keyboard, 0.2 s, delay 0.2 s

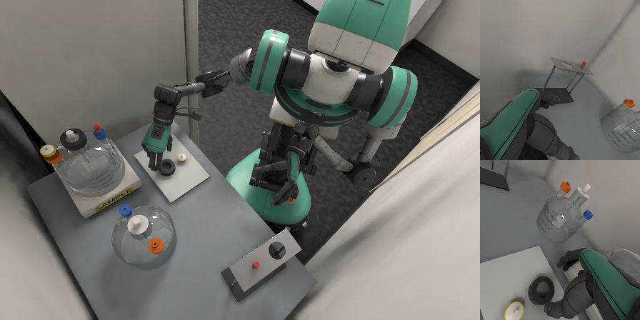R -155 798 474, 0 100 -1, -30 -1 -95, 68, tips 15 6 125, 24 88 125, 7 88 125, -10 40 66, -21 39 59. L 182 741 365, -82 48 -32, -40 -9 91, 96, tips 15 12 123, 21 -106 124, 4 -106 125, -13 -107 122, -28 -104 102. Base. Camera 893, 11 85 52, 99 -13 0

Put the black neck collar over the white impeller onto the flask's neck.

R> d1 f9
